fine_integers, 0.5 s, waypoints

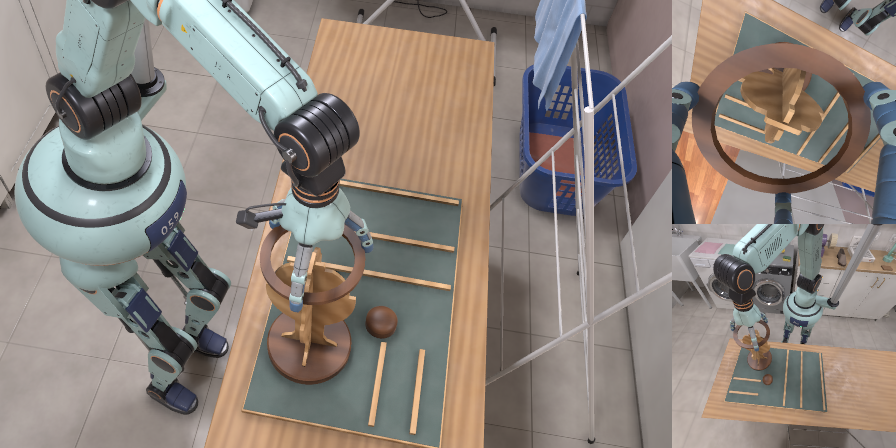R 465 -163 1169, 0 1 -100, -12 99 1, 142, tips 0 -83 145, 70 39 147, -70 39 147. Base. Camera 658 -655 1977, -18 56 -81, 93 37 5
46469,-16273,116862,-1845,31345,111,14210,0,-8334,14450,7006,3937,14659,-6974,3908,14682,0,0,0

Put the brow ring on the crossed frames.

46388,-16216,115703,-1875,31444,-18,13210,0,-7334,14850,5241,3069,15177,-5209,3043,15196,-10,-36,0
